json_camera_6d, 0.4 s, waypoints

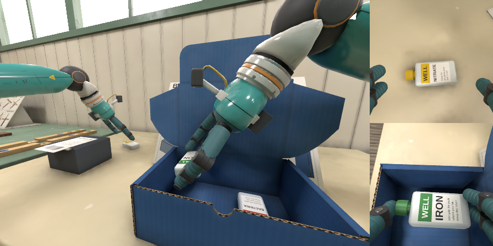R 10 64 224, -55 76 33, 24 -24 94, 82, tips 0 -50 145, 12 47 147, -12 51 146. L -248 40 522, 34 73 59, 73 19 -66, 112, tips 0 65 145, 12 -65 147, -12 -64 147. Base. Camera 998, 0 -98 -17
{"right": {"position": [0.010, 0.064, 0.224], "rotation": [-0.797, -0.602, 0.054, 0.242, -0.236, 0.941], "gripper": 0.082, "thumb": [0.000, -0.050, 0.145], "index": [0.012, 0.047, 0.147], "middle": [-0.012, 0.051, 0.146]}, "left": {"position": [-0.248, 0.040, 0.522], "rotation": [0.591, -0.657, 0.468, 0.731, 0.190, -0.656], "gripper": 0.112, "thumb": [0.000, 0.065, 0.145], "index": [0.012, -0.065, 0.147], "middle": [-0.012, -0.064, 0.147]}, "base": [0.000, 0.000, 0.000]}

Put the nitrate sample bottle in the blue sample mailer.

{"right": {"position": [0.012, 0.119, 0.233], "rotation": [-0.799, -0.599, 0.051, 0.238, -0.237, 0.942], "gripper": 0.067, "thumb": [0.000, -0.045, 0.146], "index": [0.012, 0.047, 0.147], "middle": [-0.012, 0.044, 0.147]}, "left": {"position": [-0.237, 0.070, 0.542], "rotation": [0.591, -0.657, 0.468, 0.731, 0.190, -0.655], "gripper": 0.104, "thumb": [0.000, 0.061, 0.146], "index": [0.012, -0.060, 0.147], "middle": [-0.012, -0.059, 0.147]}, "base": [0.000, 0.000, 0.000]}
